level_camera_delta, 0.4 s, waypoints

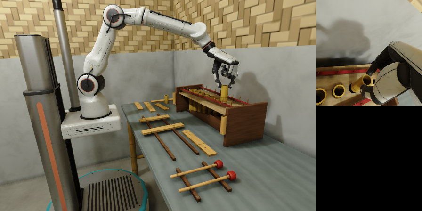R 337 181 923, 1 100 -1, 93 -2 -36, 14, tips 21 42 176, 22 91 178, 9 63 90, -14 60 80, -31 59 72. Base. Camera 434, -1 29 96, 100 4 0

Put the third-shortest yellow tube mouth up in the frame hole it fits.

R500528499500500499486t502523493i504476492m500500500r500500500l501500500 B500500500
